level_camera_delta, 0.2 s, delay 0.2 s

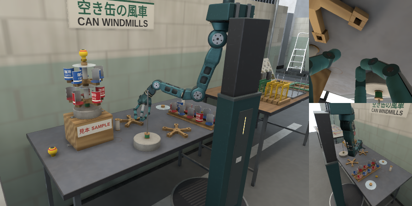R -71 570 1373, -17 90 -40, 83 -8 -55, 26, tips 0 -47 153, 7 4 153, -8 5 153. Base. Camera 643, 1 32 95, 100 -2 0

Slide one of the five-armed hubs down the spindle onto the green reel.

R468506602513532499499t500500500i500499500m501500499 B500500500
